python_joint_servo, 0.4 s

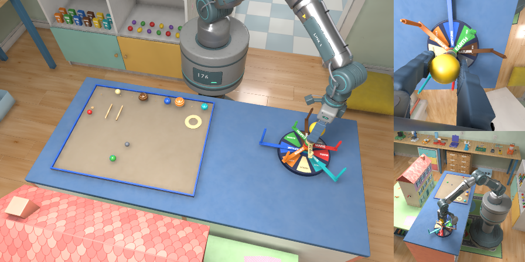R joints -46 44 75 0 61 -26, 489 470 158, 0 -1 -100, -95 32 0, 51. Torso joints 120. Base. Camera 1154 190 1009, -54 -14 -83, -22 97 -1
arm.servo_j([-0.800, 0.765, 1.312, -0.006, 1.069, -0.447])
arm.gripper.move(0.051)
torso.move(0.120)
base.move(0.000, 0.000, 0.000)

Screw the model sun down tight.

arm.servo_j([-0.797, 0.790, 1.266, 0.006, 1.095, -0.101])
arm.gripper.move(0.046)
